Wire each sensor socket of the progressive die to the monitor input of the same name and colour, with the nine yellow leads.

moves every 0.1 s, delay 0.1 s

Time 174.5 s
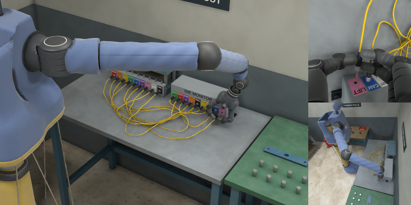C533 R577848741462591516421459547005t500484658i515510660m485512659e546713651

hold
hold
hold
R500499503501500499500
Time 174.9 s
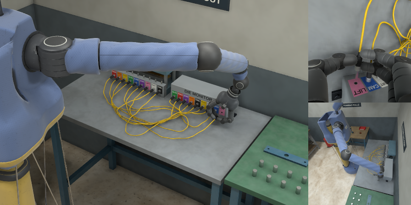C533 R577848741462591516421459547005t500484658i515510660m485512659e546713650

R502500505502500498500
R503499506
R504498507
R504498509
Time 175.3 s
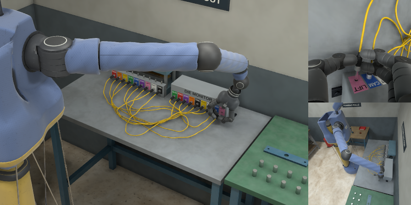C533 R579848744464591518421460546005t500484658i515510660m485512659e546713651

R505499510
R507498511
R508497513
R508498515
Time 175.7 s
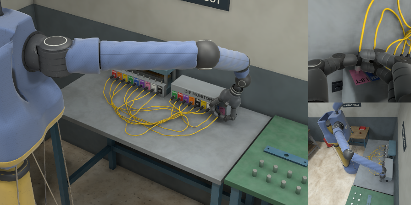C533 R582848748463591517421460546005t500484658i515510660m485513660e546714657

R510497516t500519488i500485491m500483491
R507497512
hold
Rt500516490i500486492m500483491
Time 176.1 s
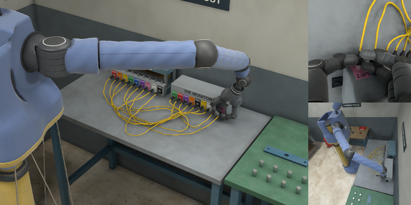C533 R584848750465592519420460545004t500485658i515510660m485513661e545715661

Rt500514491i500487493m500485492
Rt500512493i500488494m500486493
R503497507t500507495i500495496m500492495
R501497505t500495500i500506499m500504498
